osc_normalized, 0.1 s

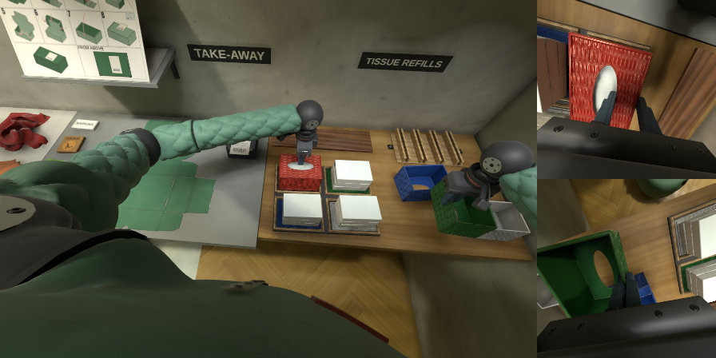R 605 -397 174, 0 0 -100, -13 99 0, 2. L 684 70 107, 0 0 -100, 97 25 0, 36. Base. Camera 130 17 825, 50 16 -85, 30 -95 0

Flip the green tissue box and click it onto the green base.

[0.003, 0.000, 0.002, 0.004, 0.002, -0.013, 0.99, 0.000, 0.000, 0.000, 0.000, 0.000, 0.000, 0.64, 0.000, 0.000, 0.000]
